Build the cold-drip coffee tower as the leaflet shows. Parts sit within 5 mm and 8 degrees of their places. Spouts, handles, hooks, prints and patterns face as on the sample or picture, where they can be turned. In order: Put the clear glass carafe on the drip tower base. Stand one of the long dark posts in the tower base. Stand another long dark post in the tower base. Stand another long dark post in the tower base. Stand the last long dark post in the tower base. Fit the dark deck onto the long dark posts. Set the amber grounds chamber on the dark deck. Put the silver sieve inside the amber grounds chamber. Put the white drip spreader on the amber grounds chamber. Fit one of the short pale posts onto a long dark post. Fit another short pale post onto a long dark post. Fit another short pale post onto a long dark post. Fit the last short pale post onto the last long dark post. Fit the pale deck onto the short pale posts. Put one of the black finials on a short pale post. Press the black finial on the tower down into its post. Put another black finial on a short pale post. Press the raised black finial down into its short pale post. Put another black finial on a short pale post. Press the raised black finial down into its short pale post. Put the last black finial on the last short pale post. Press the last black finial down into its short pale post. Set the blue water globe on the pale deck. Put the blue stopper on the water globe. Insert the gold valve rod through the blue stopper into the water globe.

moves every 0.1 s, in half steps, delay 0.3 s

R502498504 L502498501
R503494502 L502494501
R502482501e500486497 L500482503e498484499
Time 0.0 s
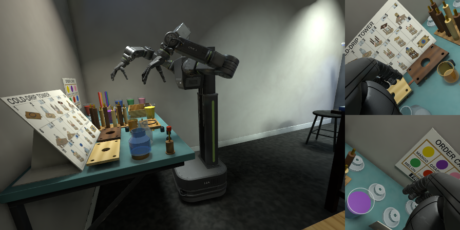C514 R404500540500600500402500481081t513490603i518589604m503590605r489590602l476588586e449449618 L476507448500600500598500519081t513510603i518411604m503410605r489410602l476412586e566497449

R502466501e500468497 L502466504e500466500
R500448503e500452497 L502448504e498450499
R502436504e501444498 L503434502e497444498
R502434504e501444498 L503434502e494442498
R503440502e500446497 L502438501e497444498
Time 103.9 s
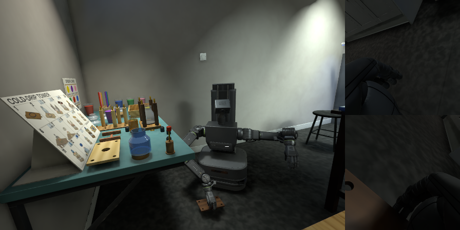C514 R556741489501600497522497403024t513514604i520550605m505550605r492534548l482534544e503652548 L676653476500600500539500592081t513510603i518411604m503410605r489410602l476412586e724643551

hold
R500496500 L502496501
R500490500e501490498 L502490501e500492500
R500482500e501482498 L499482502e500484500
R499472502e500472500 L499472502e500472500
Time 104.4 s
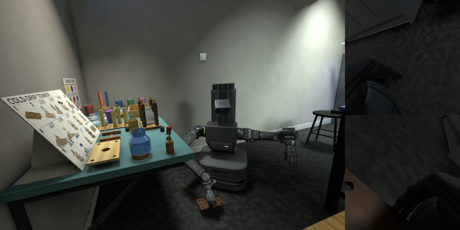C514 R556739489501600497522497403024t513514604i520550605m505550605r492534548l482534544e503650548 L676653476500600500539500592081t513510603i518411604m503410605r489410602l476412586e724642551

R499462502e500462500 L499462502e500462500
R500452500e500452500 L499452502e500452500
R500442500e500444500 L499442502e500446497
R500432500e498436499 L499432502e499442494
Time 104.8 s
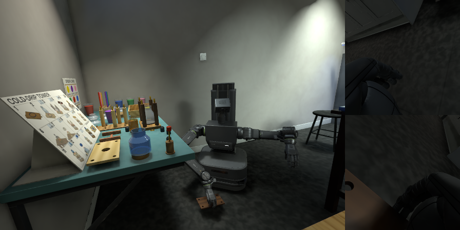C514 R556736489501600497522497403024t513514604i520550605m505550605r492534548l482534544e503648548 L676650476500600500539500592081t513510603i518411604m503410605r489410602l476412586e724640551

R500432500e498436499 L500432500e499442494
R500438500e498440499 L502438501e500444497
R500446500e500446500 L502446501e500448500
R499444502e500444500 L499444502e500446500
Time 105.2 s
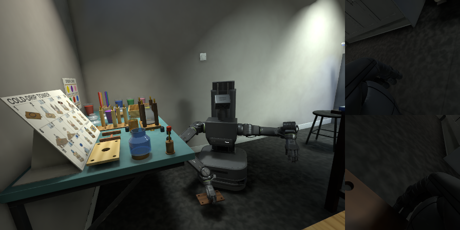C514 R556727489501600497522497403024t513514604i520550605m505550605r492534548l482534544e502639548 L675641476500600500539500592081t513510603i518411604m503410605r489410602l476412586e724632551

R499442502e500442500 L499442502e500444500
R499438502e500440500 L499440502e500440500
R500438500e501440498 L499440502e500440500
R500440500e501442498 L499442502e500442500
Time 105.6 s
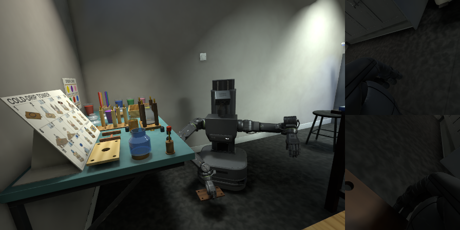C514 R556718489501600497522497403024t513514604i520550605m505550605r492534548l482534544e502630548 L676632476500600500539500592081t513510603i518411604m503410605r489410602l476412586e724624551

R500444500e501444498 L499444502e500444500
R500446500e501446498 L499446502e500446500
R500446500e501448498 L500446503e500448500
R502446501e500448500 L500444503e500448500
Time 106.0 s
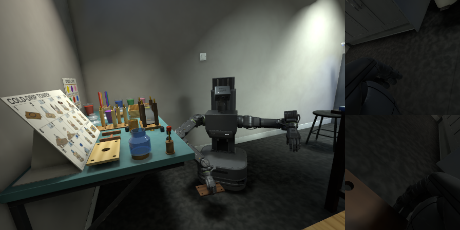C514 R556708489501600497522497403024t513514604i520550605m505550605r492534548l482534544e502621548 L676623476500600500539500592081t513510603i518411604m503410605r489410602l476412586e724614551

R500446503e500448500 L500444503e500448500
R499446502e500446500 L500444500e498448499
R499444502e501444498 L500442500e500444497
R500448500e501448498 L499446502e498448499
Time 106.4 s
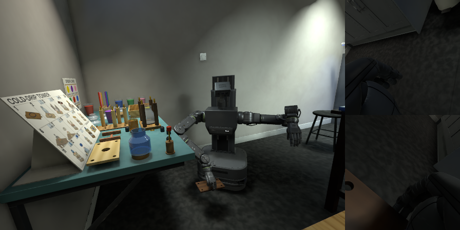C514 R556700489501600497522497403024t513514604i520550605m505550605r492534548l482534544e502612548 L676614476500600500539500592081t513510603i518411604m503410605r489410602l476412586e724606551

R500448500e501450498 L499448502e500450500
R500448500e501450498 L499450502e500452500
R499448502e501450498 L499450502e500452500
R499450502e501450498 L499450502e500452500
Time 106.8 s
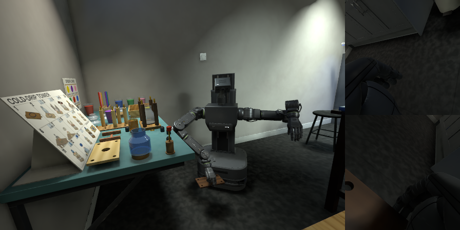C514 R556692489501600497522497403024t513514604i520550605m505550605r492534548l482534544e502604548 L676605476500600500539500592081t513510603i518411604m503410605r489410602l476412586e724597551

R499452502e501452498 L499450502e500452500
R500452500e501454498 L499452502e500454500
R502454501e501454498 L500454503e500454500
R502454501e501456498 L500456503e500456500
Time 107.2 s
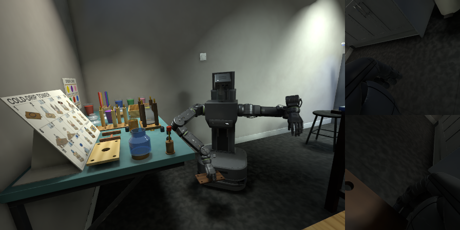C514 R556683489501600497522497403024t513514604i520550605m505550605r492534548l482534544e502594548 L676597476500600500539500592081t513510603i518411604m503410605r489410602l476412586e724587551

R500456503t501525494m499490496r500501499l500501499e501458498 L500456503e500458500
R499458502e500458500 L499458502e498460499
R499454502e500454500 L499454502e498456499
R499450502e501450498 L499448502e498450499
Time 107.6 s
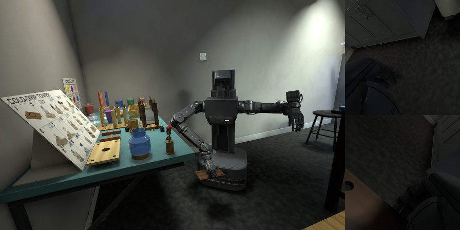C514 R556677489501600497522497403024t513514604i520550605m505550605r492534548l482534544e502589548 L676591476500600500539500592081t513510603i518411604m503410605r489410602l476412586e724582551

R500448500e501448498 L499448502e500448500
R500450500e501450498 L499450502e500450500
R500456500e503456500 L499456502e500452503
R499464502e503462500 L499464502e501456506
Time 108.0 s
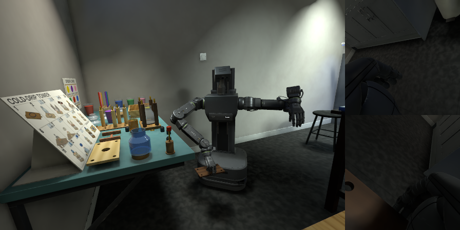C514 R556670489501600497522497403024t512514604i520550605m504550606r492535547l482535543e502581548 L676583476500600500539500592081t513510603i518411604m503410605r489410602l476412586e724575551

R499474502 L500474503e501468506
hold
hold
hold
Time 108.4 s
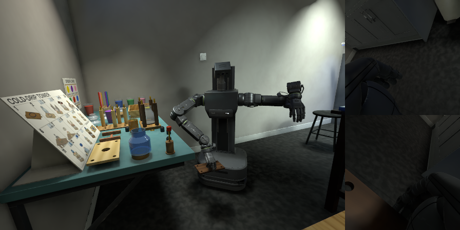C514 R556663489501600497522497403024t512514604i520550605m504550606r492535547l482535543e502574548 L676577476500600500539500592081t513510603i518411604m503410605r489410602l476412586e724567551

hold
R500488497502504494500
R500476493504508488500
R498460486506516479500
R497448480506522472500
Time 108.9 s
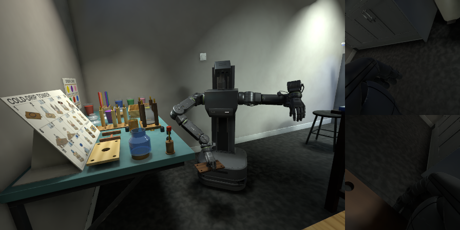C514 R556662489501600497522497403024t512514604i520550605m504550606r492535547l482535543e503572548 L676576476500600500539500592081t513510603i518411604m503410605r489410602l476412586e724565552

R495438476508526466500
R496434475508528463500
R495430474507530460500
R498430473507530460500t503525494m500489495r499501500e484472511
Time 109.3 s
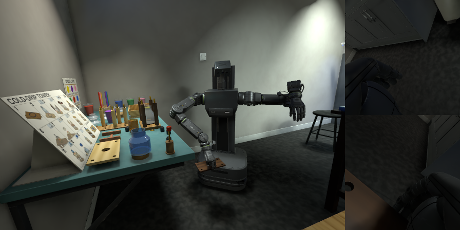C514 R556657487510600499515498401024t512514604i520550605m504550606r492535547l482535543e501570549 L676576476500600500539500592081t513510603i518411604m503410605r489410602l476412586e724565552

R496430475508530459500e484468511
R496430475508530459500e490470507 L499498502
R496430475508530459500 Le500500497
R495430474508530459500
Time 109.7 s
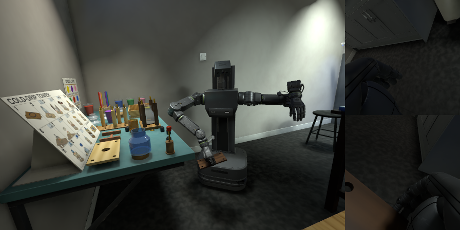C514 R557645482533594500496502400024t511514604i520550605m504550606r492535547l482535543e497565552 L676576476500600500539500592081t513510603i518411604m503410605r489410602l476412586e724565552

R496432475510530460500
R496432475508530459500
R496430475507530460500
R498432476507530460500e491484508
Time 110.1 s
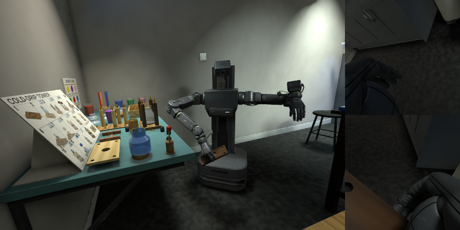C514 R557636478551586498483508402024t511514604i520550605m505550606r491536547l482535543e495561553 L676576476500600500539500592081t513510603i518411604m503410605r489410602l476412586e724565552

R498432476510530460500e492484507
R498432476510530460500t504525494e493490510
R498432476508530459500e491494508
R500434477508530459500
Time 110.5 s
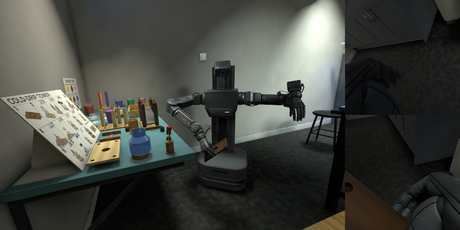C514 R557624474568573491469518406024t511514604i520550605m505550606r491536547l482535543e493559555 L676576476500600500539500592081t513510603i518411604m503410605r489410602l476412586e724565552

R500434477508532459500
R500434477507530460500
R500432477507530460500
R500434477508530459500
